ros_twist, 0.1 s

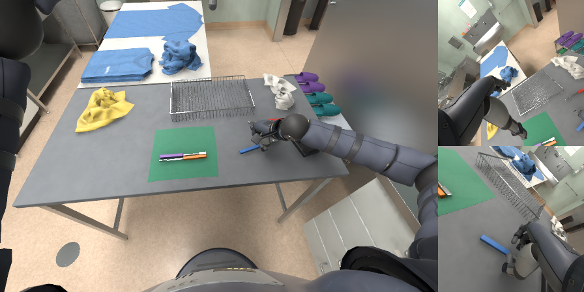R 526 -199 870, 0 0 -100, 96 28 0, 13, tips 18 27 106, 17 67 108, 6 44 74, -10 40 66, -21 39 59. L 609 -39 1310, 0 0 -100, -100 0 0, 96, tips 15 12 123, 21 -106 124, 4 -106 125, -13 -107 122, -28 -104 102. Base. Head -6 54. Camera 122 -8 1437, 58 -6 -81, -10 -99 0

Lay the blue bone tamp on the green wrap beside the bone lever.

right_twist: {linear: {x: 0.000, y: 0.002, z: -0.009}, angular: {x: 0.00, y: 0.00, z: 0.00}}
right_gripper: {position: 0.013}
right_thumb: {thumb_x: 0.000, thumb_y: 0.000, thumb_z: 0.000}
right_index: {index_x: 0.000, index_y: 0.000, index_z: 0.000}
right_middle: {middle_x: 0.000, middle_y: 0.000, middle_z: 0.000}
right_ring: {ring_x: 0.000, ring_y: 0.000, ring_z: 0.000}
right_little: {little_x: 0.000, little_y: 0.000, little_z: 0.000}
left_twist: {linear: {x: 0.000, y: 0.000, z: 0.000}, angular: {x: 0.00, y: 0.00, z: 0.00}}
left_gripper: {position: 0.096}
left_thumb: {thumb_x: 0.000, thumb_y: 0.000, thumb_z: 0.000}
left_index: {index_x: 0.000, index_y: 0.000, index_z: 0.000}
left_middle: {middle_x: 0.000, middle_y: 0.000, middle_z: 0.000}
left_ring: {ring_x: 0.000, ring_y: 0.000, ring_z: 0.000}
left_little: {little_x: 0.000, little_y: 0.000, little_z: 0.000}
cmd_vel: {linear: {x: 0.000, y: 0.000}, angular: {z: 0.00}}
head: {pan: 0.00, tilt: 0.00}
